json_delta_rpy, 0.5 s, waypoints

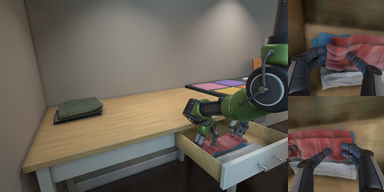R 390 -94 755, 6 17 -98, 1 -98 -17, 26, tips 0 -22 145, 12 21 147, -12 21 147. L 390 99 731, 6 -13 -99, 1 -99 13, 55, tips 0 39 146, 12 -34 146, -12 -34 146. Base. Camera -130 625 1184, 89 -37 -26, -39 -92 -5

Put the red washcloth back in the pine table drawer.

{"right": {"position": {"x": 0.3, "y": 7.6, "z": -13.5}, "rotation": {"roll": 3.8, "pitch": 0.1, "yaw": 0.0}, "thumb": {"thumb_x": 0.0, "thumb_y": -0.1, "thumb_z": 0.0}, "index": {"index_x": 0.0, "index_y": -0.1, "index_z": 0.0}, "middle": {"middle_x": 0.0, "middle_y": 0.0, "middle_z": 0.2}}, "left": {"position": {"x": -0.2, "y": -6.5, "z": -1.4}, "rotation": {"roll": -0.4, "pitch": 0.2, "yaw": 0.0}, "grip": 0.65, "thumb": {"thumb_x": 0.0, "thumb_y": 13.3, "thumb_z": -1.1}, "index": {"index_x": 0.0, "index_y": -13.7, "index_z": -0.1}, "middle": {"middle_x": 0.0, "middle_y": -16.4, "middle_z": -0.1}}, "base": {"forward": 0.1, "left": 0.1, "turn_left": 0.0}}
